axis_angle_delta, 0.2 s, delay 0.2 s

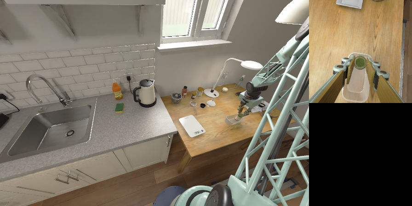R 700 -613 875, 9 -32 -94, -96 -29 0, 33. Base. Camera 62 210 1604, 73 0 -69, 0 -100 0

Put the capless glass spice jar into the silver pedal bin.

position: 0.1 0.1 6.4; rotation: 0.76 0.37 -0.53 0.2; gripper: 0.0
base: 0.0 0.0 0.0
